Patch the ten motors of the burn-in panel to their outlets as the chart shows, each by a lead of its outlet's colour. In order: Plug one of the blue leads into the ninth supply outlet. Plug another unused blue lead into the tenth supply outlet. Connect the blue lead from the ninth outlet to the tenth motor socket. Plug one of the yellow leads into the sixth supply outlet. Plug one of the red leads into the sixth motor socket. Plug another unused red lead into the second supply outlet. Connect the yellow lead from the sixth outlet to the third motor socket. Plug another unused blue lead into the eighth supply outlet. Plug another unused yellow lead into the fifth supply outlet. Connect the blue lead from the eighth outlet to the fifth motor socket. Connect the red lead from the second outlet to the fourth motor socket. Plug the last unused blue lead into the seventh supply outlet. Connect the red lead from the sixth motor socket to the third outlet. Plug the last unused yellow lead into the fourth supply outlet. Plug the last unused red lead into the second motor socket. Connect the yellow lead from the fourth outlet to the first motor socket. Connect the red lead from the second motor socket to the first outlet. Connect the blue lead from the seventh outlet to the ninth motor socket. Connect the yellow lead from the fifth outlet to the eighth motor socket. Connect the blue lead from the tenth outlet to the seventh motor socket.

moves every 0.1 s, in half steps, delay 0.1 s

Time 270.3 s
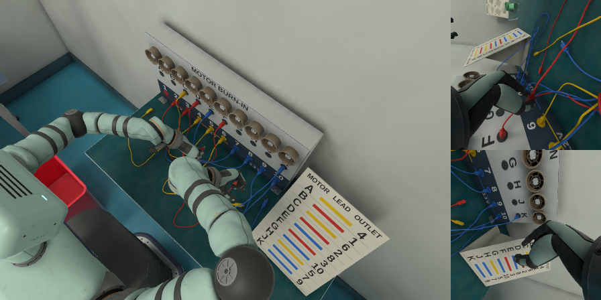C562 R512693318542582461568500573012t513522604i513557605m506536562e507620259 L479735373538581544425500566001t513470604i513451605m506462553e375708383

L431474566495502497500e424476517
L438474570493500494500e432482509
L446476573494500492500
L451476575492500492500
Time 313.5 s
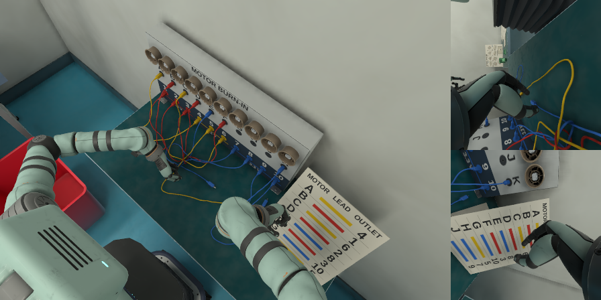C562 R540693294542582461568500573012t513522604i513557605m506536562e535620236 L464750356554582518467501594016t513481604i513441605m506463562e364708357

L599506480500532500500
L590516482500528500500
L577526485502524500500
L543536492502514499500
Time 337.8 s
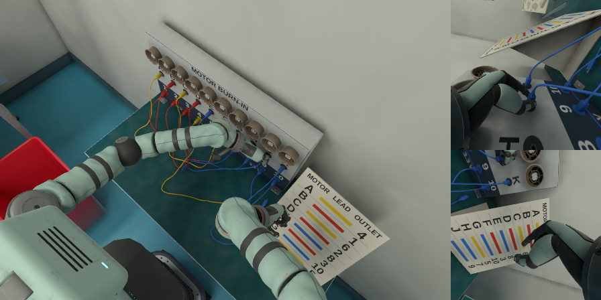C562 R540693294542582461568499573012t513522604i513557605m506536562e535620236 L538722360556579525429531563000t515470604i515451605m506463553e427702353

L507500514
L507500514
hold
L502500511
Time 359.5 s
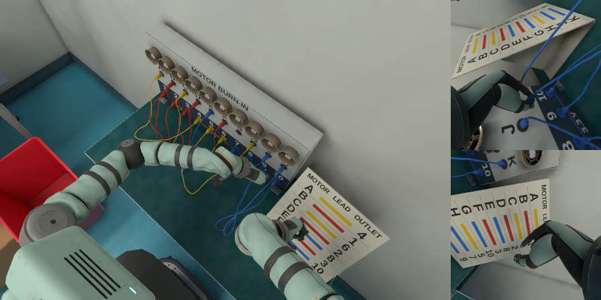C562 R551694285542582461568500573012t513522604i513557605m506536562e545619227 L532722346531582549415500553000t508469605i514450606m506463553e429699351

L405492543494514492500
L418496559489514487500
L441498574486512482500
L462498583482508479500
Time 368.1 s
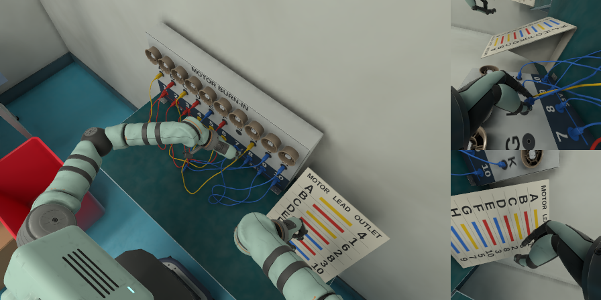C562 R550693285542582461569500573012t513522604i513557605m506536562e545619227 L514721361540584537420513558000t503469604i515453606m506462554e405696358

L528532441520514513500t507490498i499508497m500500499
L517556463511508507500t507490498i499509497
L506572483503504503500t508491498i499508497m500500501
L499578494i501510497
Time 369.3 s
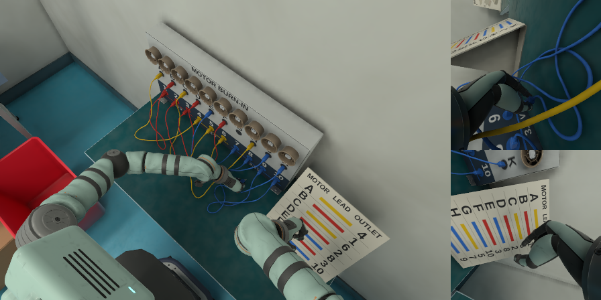C562 R550693285542582461568500573012t513522604i513557605m506536562e545619227 L520762351537582543425500566000t505470605i514452606m506462554e415714348

L498518500
L499508498
hold
hold
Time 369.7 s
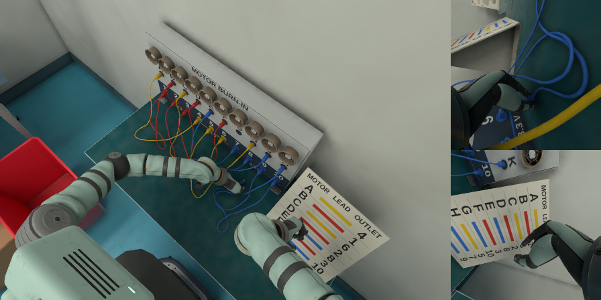C562 R550693285542582461568500573012t513522604i513557605m506536562e545619227 L520765351537582543425500566002t509471605i513451607m506462554e415716346

Lm500501501
Lt504492498i501508498m500500501
Lt504499499i500500499m500501504
Lt503506499i499494499m500500504
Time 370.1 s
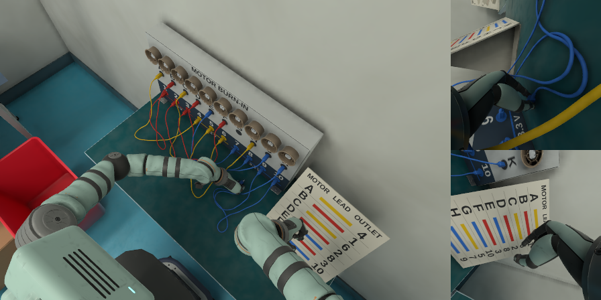C562 R550693285542582461568500573012t513522604i513557605m506536562e545619227 L520765351537582543425500566002t510471606i513450607m506463555e415716346

Lt503507499i500493499m500501506
Lt502507499i500493499
Lt501503500i500497500
Lt500501500m499500501
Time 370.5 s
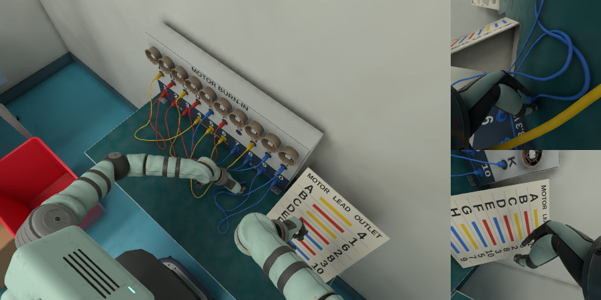C562 R550693285542582461568500573012t513522604i513557605m506536562e545619227 L520765351537582543425500566012t513478604i513443605m506464561e415716346

hold
Lm500500501
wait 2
L498496500502506500500
L498494500502512500500
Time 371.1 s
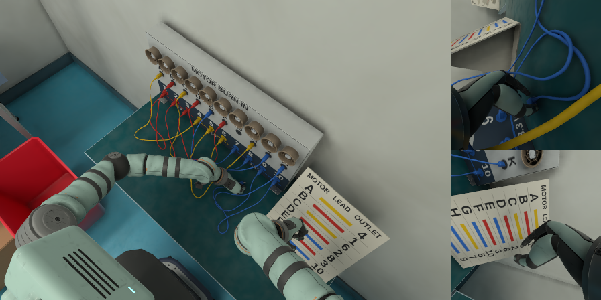C562 R550693285542582461568500573012t513522604i513557605m506536562e545619227 L520765351538582543425500566013t513478605i513443606m505464562e415716346

L498494500500514500500
L498492501500514500500
L498492501500514500500
L498494500500514500500
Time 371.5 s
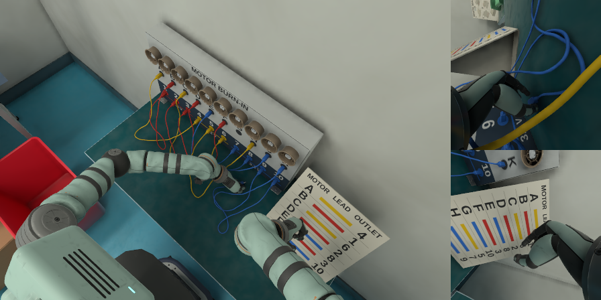C562 R550693285542582461568500573012t513522604i513557605m506536562e545619227 L520764351542582539432499574012t513478605i513443606m506464562e416713348

L498494500500516500500
L498492500500516500500
L498492500500514500500
L498494500500514500500
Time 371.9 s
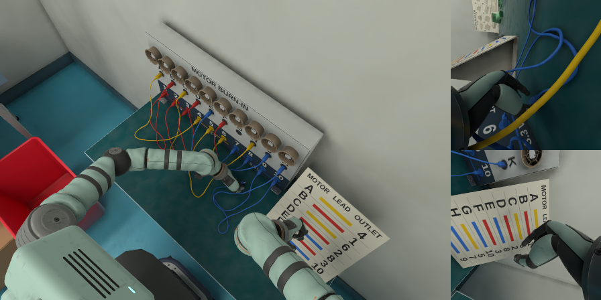C562 R550693285542582461568500573012t513522604i513557605m506536562e545619227 L520764351546582534442499581012t513478605i513443606m506464562e416712349

L498494501498514500500
L498492501500514500500
L498492501500514500500
L498494500500514500500
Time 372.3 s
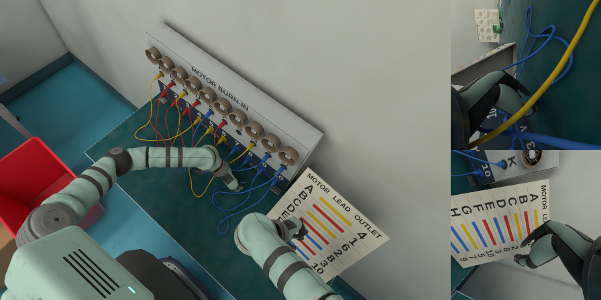C562 R550693285542582461568500573012t513522604i513557605m506536562e545619227 L520763352550582529451499587012t513478605i513443606m506464562e418711348

L498494500500514500500
L498492500500514500500
L498492500500514500500
L498494500500512500500
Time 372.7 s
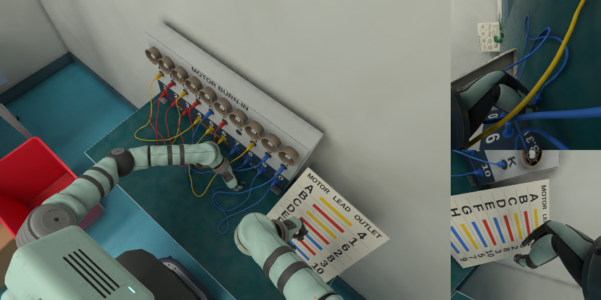C562 R550693285542582461568500573012t513522604i513557605m506536562e545619227 L520762352553582523461500592012t513478605i513443606m506464562e419711348

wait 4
L498496500
hold
L498498500
hold
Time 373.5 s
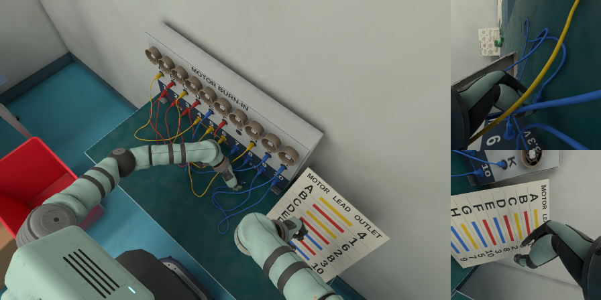C562 R550693285542582461568500573012t513522604i513557605m506536562e545619227 L520762352554582521464500593012t513478605i513443606m506464562e421711348

hold
hold
L498504500500502500500
L498512500500506500500
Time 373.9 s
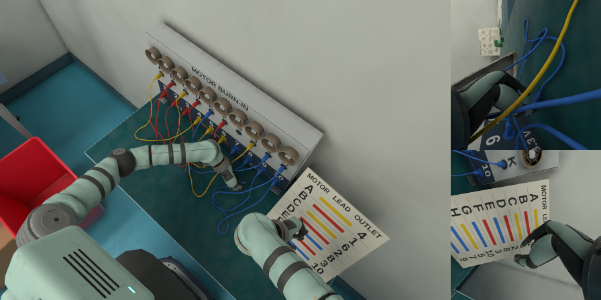C562 R550693285542582461568500573012t513522604i513557605m506536562e545619227 L519762352554582521464500593012t513478605i513443606m506464562e421711348

L499514498500506500500
L499512498500504500500
L498506500
hold
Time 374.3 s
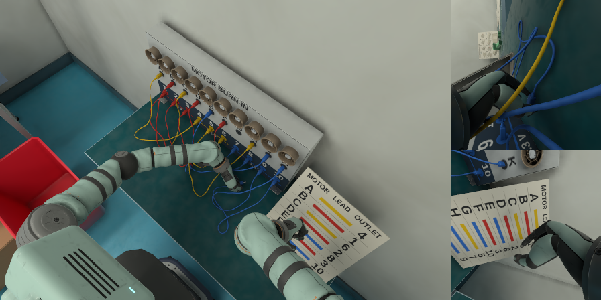C562 R550693285542582461568500573012t513522604i513557605m506536562e545619227 L519766352554582518468500595012t513478605i513443606m506464562e422713346

hold
L499496498t500497500i500504500
Lt500495500i500506500
L500494500t500495500i500507500
Lt500495500i501507500
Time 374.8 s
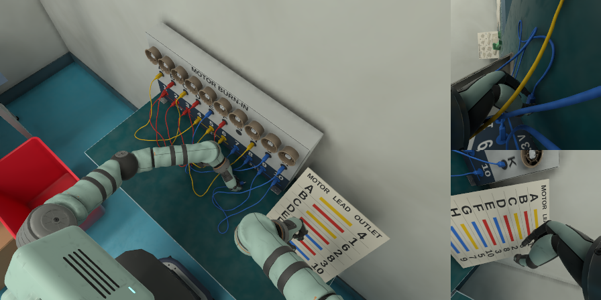C562 R550693285542582461568500573012t513522604i513557605m506536562e545619227 L519766352554582518468500595009t513476605i513446606m506464563e422713346

L499496498t500495500i501507500
Lt500499499i501504499
Lt500494498i501508497m500500499
Lt501487495i502513494m500500497
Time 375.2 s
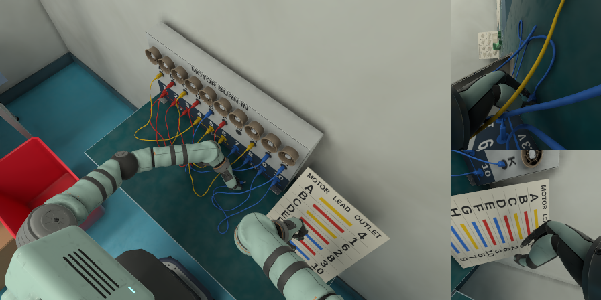C562 R550693285542582461568500573012t513522604i513557605m506536562e545619227 L520765352554582518468500595003t513473605i513451607m505464563e423713346

Lt502483494i503516493
L499494498t502480493i503517492m500500497
L498480489t502478491i503520490m500500497
L496464483t503478491i501521489
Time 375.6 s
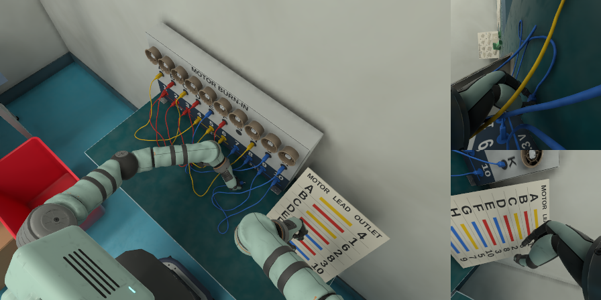C562 R550693285542582461569500573012t513522604i513557605m506536562e545619227 L520765352554582518468500595001t513472604i517452605m506464560e422713346

L497442479t506479491m500500497
L497424479i502521490
L497410487e492456527
L495402495500500500500i504520490m500500498e493448529
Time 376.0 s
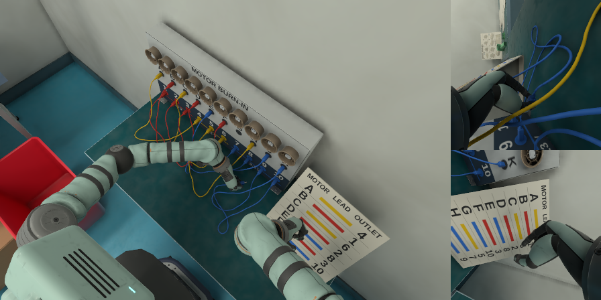C562 R550693285542582461569500573012t513522604i513557605m506536562e545619227 L519754348554582519468499595001t511472604i513453605m506463556e419708350

L484404500500494500500e479448528
L470412503500486500500
L455432508498476500500i504521490m500499498
L446454512497470497500
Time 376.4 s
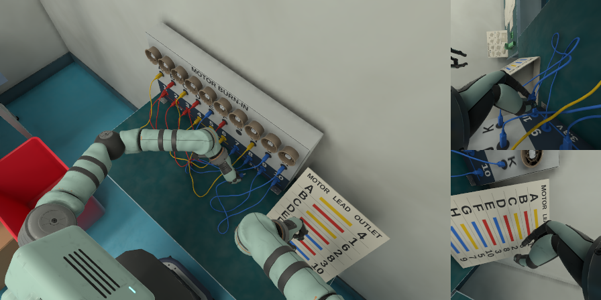C562 R550693285542582461569500573012t513522604i513557605m506536562e545619227 L516734348553582522462499593001t514471604i513452605m506463554e413696357

L453466524493470494500
L467470535489472493500
L481474547486476490500
L493476554484478488500
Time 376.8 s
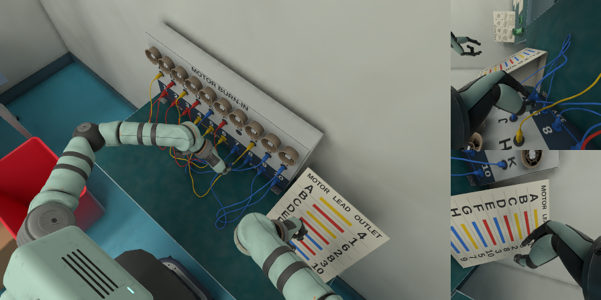C562 R550693285542582461569500573012t513522604i513557605m506536562e545619227 L506725354550581530442505582002t514471604i514452605m506462553e400692359

L501478558485480486500
L505482559485482486500
L510484560485484484500
L513488559487486485500
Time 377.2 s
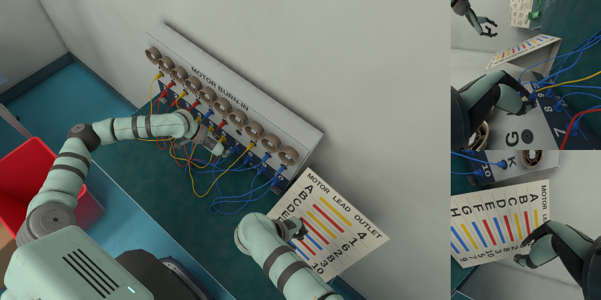C562 R550693285542582461568500573012t513522604i513557605m506536562e545619227 L506721367553580528432521570002t514471604i514452605m506462553e397693359

L518500547492490490500
L519510533
L513506515500498498500
hold
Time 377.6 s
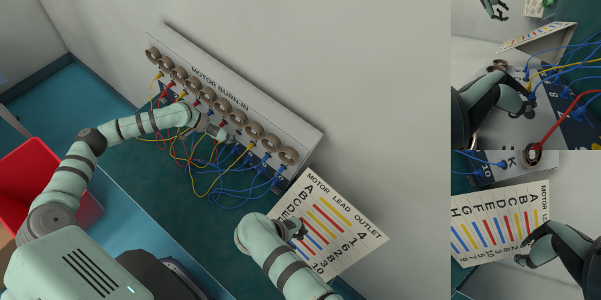C562 R550693285542582461568500573012t513522604i513557605m506536562e545619227 L510722378557578526429531564002t514471604i514452605m506462553e401697358

hold
hold
hold
hold
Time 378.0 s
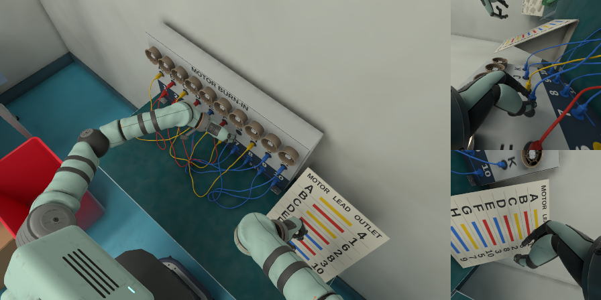C562 R550693285542582461568499573012t513522604i513557605m506536562e545619227 L510722378557578526429531563002t514471604i514452605m506462553e402698357

hold
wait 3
L502498500502502500500
L503498503502506500500
L503496503500506500500
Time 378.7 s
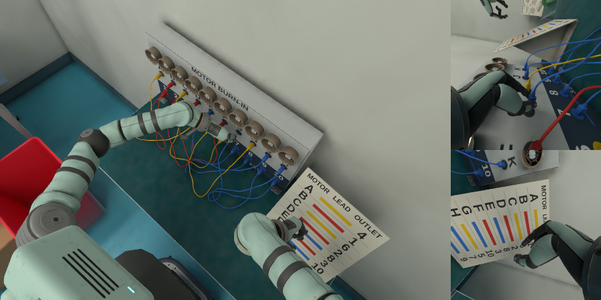C562 R550693285542582461568500573012t513522604i513557605m506536562e545619227 L511722379557578526429530564002t514471604i514452605m506462553e403698357

L503498503500504498500
L503498503
L503496505
L505496505
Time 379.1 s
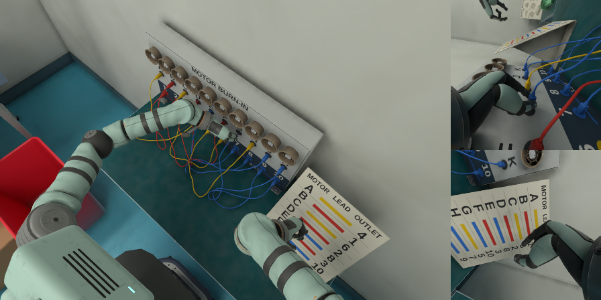C562 R550693285542582461568500573012t513522604i513557605m506536562e545619227 L512722380559577524432531566002t514471604i514452605m506462553e405699357

L505496503
L503496503
Lt501479492
hold
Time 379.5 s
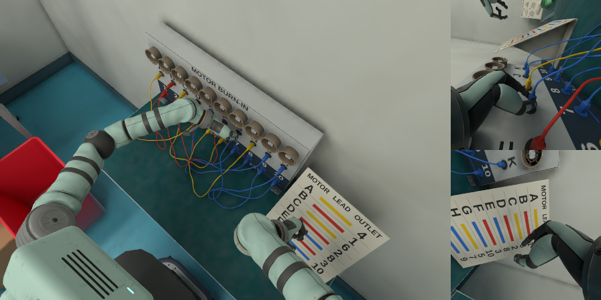C562 R550693285542582461568499573012t513522604i513557605m506536562e545619227 L513722381559577524432531566001t515471604i514452605m506462553e406699357

hold
L501498502t501475488i505526486
L503498507t501474487i505527485
L502500509
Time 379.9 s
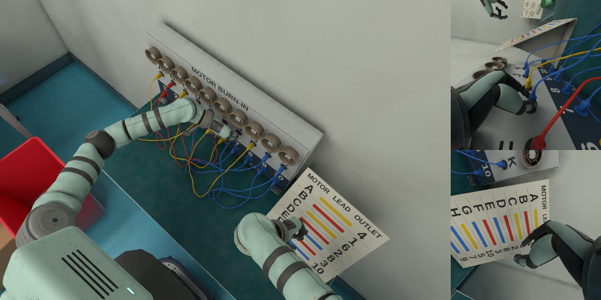C562 R550693285542582461569500573012t513522604i513557605m506536562e545619227 L513722381559577524432531566001t515471604i514452605m506462553e407699357

L502500509
L503500507t500474488
L503500507
hold
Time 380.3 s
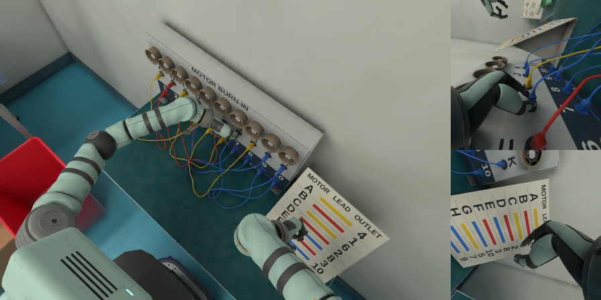C562 R550693285542582461569499573012t513522604i513557605m506536562e545620227 L513722382559577524432531566001t515471604i514452605m506462553e408699357

hold
L504500509
L507502512
L509502514
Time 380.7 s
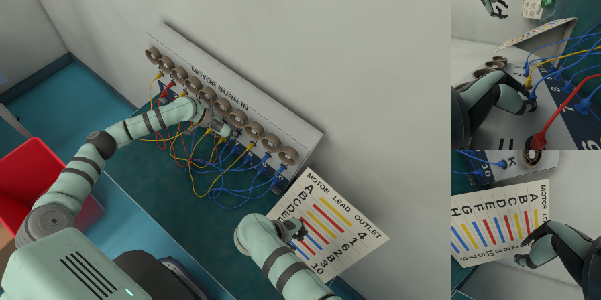C562 R550693285542582461568499573012t513522604i513557605m506536562e545620227 L513722382559577524432531567001t515471604i514452605m506462553e408699357

L509502512
L505500512
L504500509
L500500502
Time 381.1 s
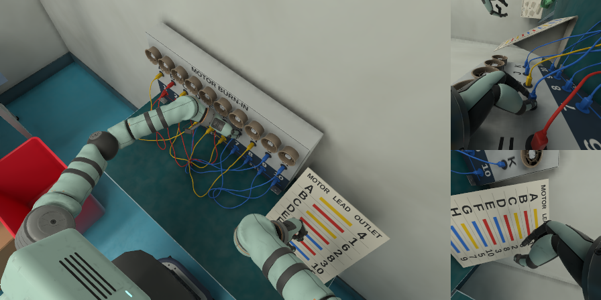C562 R550693285542582461568499573012t513522604i513557605m506536562e545620227 L514722383559577524432531567001t516470604i514452605m506462553e410699356

L495498495500500500500
L495496495
L495496495t502474488
hold
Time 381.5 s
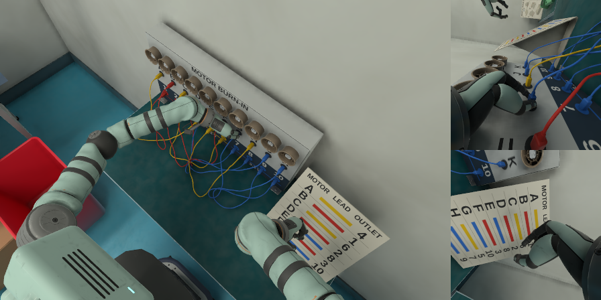C562 R551694286542582461569500573012t513522604i513557605m506536562e545620227 L514722382559577524432531567001t515471604i514452605m506462553e408699357

hold
Lt502480492i504521490
Lt500493498i501508498
Lt500501500i500499500
Lt500501500i500499500
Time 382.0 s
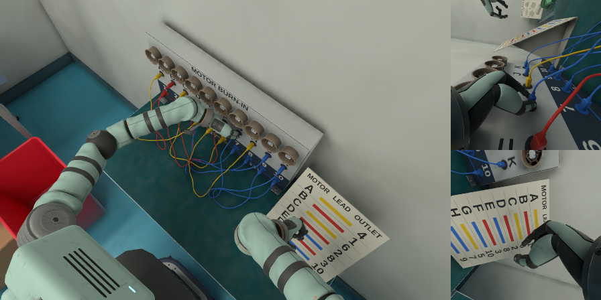C562 R550693285542582461568500573012t513522604i513557605m506536562e545619227 L513722382559577524432531567002t514472604i513451606m506462553e408699357

L499496498t500502500i500499500
Lt500502500i500499500
Lt500505500i500495499m500500501
Li500494499m500500502
Lt499503500m500501506
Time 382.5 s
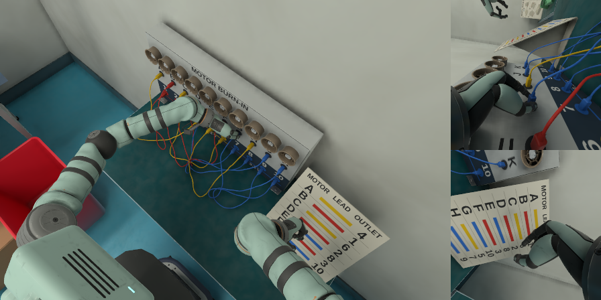C562 R550693285542582461568500573012t513522604i513557605m506536562e545619227 L513722382559577524432531567007t514475604i513448606m506462553e408699357

Li500498500m500500505
L497494497m500500505
L486480490m500500504
L473466483500498500500m500501503e467480511
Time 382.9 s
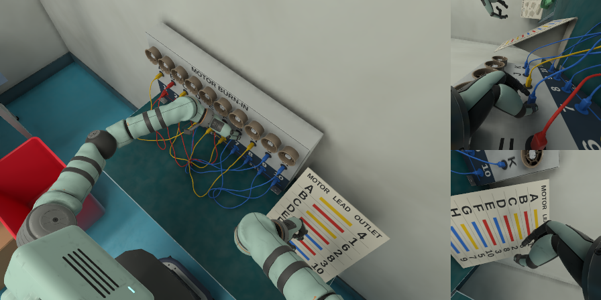C562 R550693285542582461568500573012t513522604i513557605m506536562e545619227 L513722382559577524432531567012t513478604i513443605m506463559e407698357

L463462473501492502500m499500502
L457466463501484502500
L463472467503476505500m500500501
L469478474503468505500
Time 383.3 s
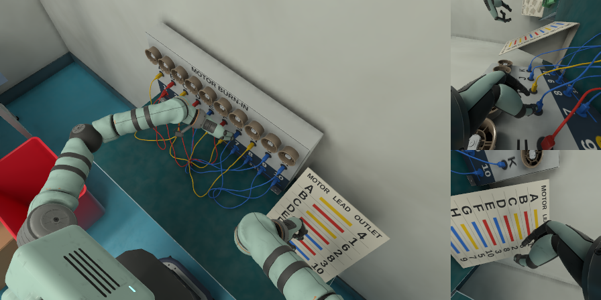C562 R550693285542582461568500573012t513522604i513557605m506536562e545619227 L506715377556578529427529562012t513478604i513443605m505463562e396692359

L474480478503466505500
L474480478503466507500
L474480478503466507500
L474480479501464506500
